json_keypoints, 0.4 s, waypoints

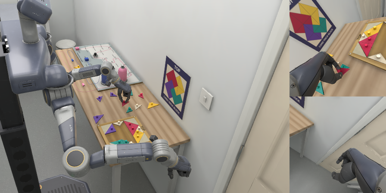R 476 -559 143, 0 0 -100, 100 0 0, 18, tips 15 24 125, 15 70 126, 7 43 74, -10 40 66, -22 39 60. L 511 90 78, 0 0 -100, -86 50 0, 1, tips 15 -34 124, 16 -57 125, 6 -44 66, -10 -41 59, -22 -41 53. Base. Camera -54 -1153 1094, 40 71 -58, 89 -44 8
{"right": {"points": [476.6, -559.3, 263.3, 457.3, -559.3, 143.4, 495.1, -559.4, 143.2], "thumb": [14.8, 23.7, 124.6], "index": [14.8, 69.9, 125.6], "middle": [6.7, 43.2, 74.4], "ring": [-10.1, 40.3, 65.8], "little": [-21.7, 39.1, 59.8]}, "left": {"points": [511.1, 89.9, 197.9, 501.6, 95.4, 77.9, 519.9, 84.7, 77.9], "thumb": [15.0, -34.4, 124.3], "index": [16.2, -57.4, 125.1], "middle": [6.2, -43.8, 66.1], "ring": [-9.7, -41.4, 59.1], "little": [-21.6, -41.1, 53.5]}, "base": [0.0, 0.0, 0.000]}

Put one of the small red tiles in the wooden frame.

{"right": {"points": [476.5, -559.3, 263.4, 457.3, -559.3, 143.4, 495.0, -559.3, 143.3], "thumb": [14.9, 23.7, 124.6], "index": [14.7, 69.7, 125.6], "middle": [6.6, 43.1, 74.5], "ring": [-10.1, 40.3, 65.4], "little": [-21.1, 38.9, 59.1]}, "left": {"points": [524.0, 46.8, 198.5, 514.4, 48.9, 78.5, 533.9, 44.5, 78.6], "thumb": [15.3, -39.5, 123.1], "index": [16.8, -52.8, 123.6], "middle": [6.2, -43.8, 65.9], "ring": [-9.8, -41.5, 58.9], "little": [-21.3, -41.1, 53.4]}, "base": [-0.2, 0.2, 0.000]}
